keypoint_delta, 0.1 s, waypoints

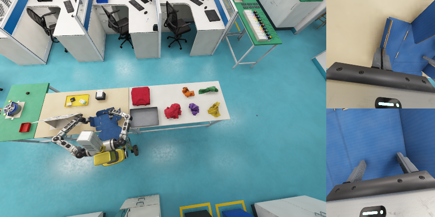R -731 1664 461, -40 91 -12, -30 0 96, 84. L -966 1620 374, 23 97 8, 93 -24 29, 2. Base. Camera 1682, 3 94 34, 100 -4 0

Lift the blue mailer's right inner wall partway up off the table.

R501514500498502507504501499 L500500502497500497505498500 B500500500
